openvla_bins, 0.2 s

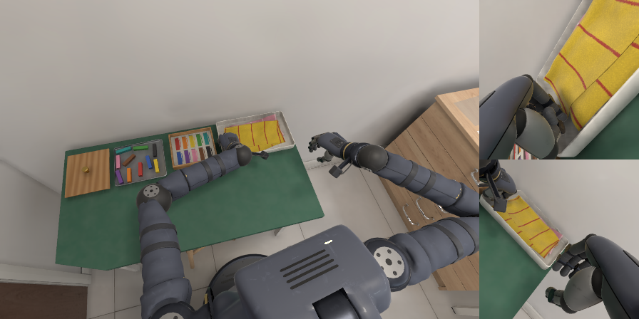R 270 -19 876, -12 33 94, -50 -83 23, 25, tips 15 27 125, 21 67 125, 4 67 125, -12 67 121, -28 69 109. L -54 -43 1050, -35 35 87, 6 94 -35, 0, tips 21 -44 80, 16 -52 126, 6 -43 74, -10 -40 66, -22 -39 60. Base. Camera 924, 3 -47 -88

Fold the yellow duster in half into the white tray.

128 128 128 128 128 128 66 128 128 128 128 128 128 128 128 128 128 128 128 128 128 128 129 131 127 128 128 128 0 128 128 128 128 128 128 128 128 128 128 128 128 128 128 128 128 128 128
